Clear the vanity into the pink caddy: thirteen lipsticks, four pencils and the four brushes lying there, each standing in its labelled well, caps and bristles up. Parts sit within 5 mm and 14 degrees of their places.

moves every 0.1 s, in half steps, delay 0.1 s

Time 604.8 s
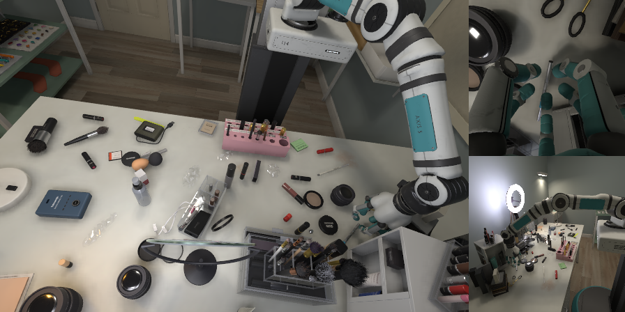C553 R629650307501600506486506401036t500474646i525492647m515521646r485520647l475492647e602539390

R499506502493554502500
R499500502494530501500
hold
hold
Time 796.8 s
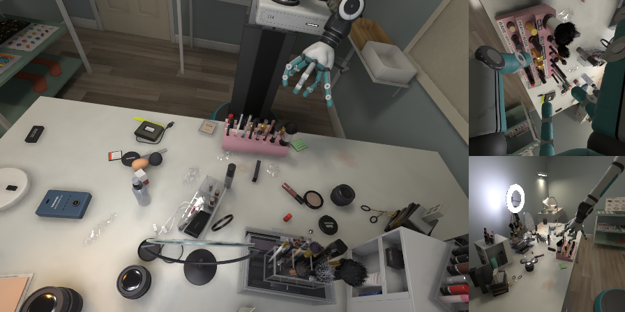C553 R574604403467587465413457476077t500454646i611464630m527537647r473538647l387463629e578472491

R513494520499526484500
R503498510501508496500
R498500503
hold
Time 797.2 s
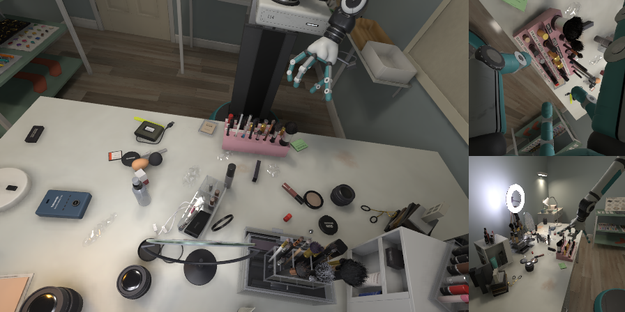C553 R578603408470591470405468498077t500454646i611464630m527537647r473538647l387463629e578471493

hold
hold
hold
hold
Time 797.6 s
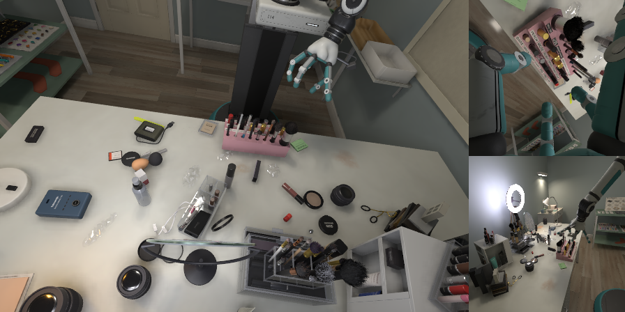C553 R578603408470591470405468497077t500454646i611464630m527537647r473538647l387463629e578471493

hold
hold
hold
hold
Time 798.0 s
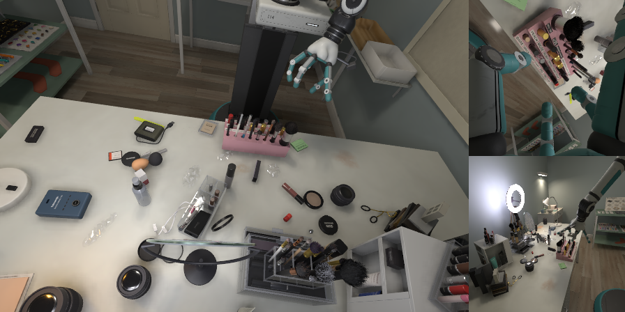C553 R577603408470591470405468497077t500454646i611464630m527537647r473538647l387463629e578471493

done
